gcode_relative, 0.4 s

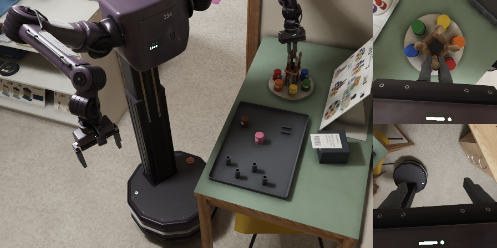R 424 -418 430, 0 0 -100, 0 -100 0, 110. L 228 611 160, 28 -13 -95, -42 -91 0, 12. Base. Camera 1310 -626 1447, -59 35 -73, 57 82 -8

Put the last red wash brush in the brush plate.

T2 G91 G1 X0.1 Y0.0 Z-2.6 A-0.1 B0.1 C0.0 S27.0
